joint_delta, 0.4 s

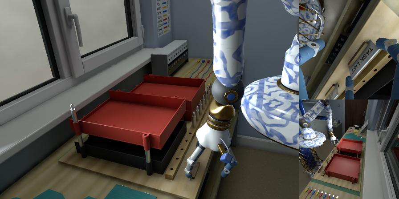R joints -49 46 -3 139 26 -14 21, 304 200 38, 20 0 -98, 98 0 20, 103, tips 0 -57 147, 52 31 147, -52 31 147. Torso joints 584. Base. Camera 185 745 519, 41 -81 -42, -90 -42 -8

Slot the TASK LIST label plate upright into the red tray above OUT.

R506501500499496500499479t500504500i493495500m507495500 B500500500
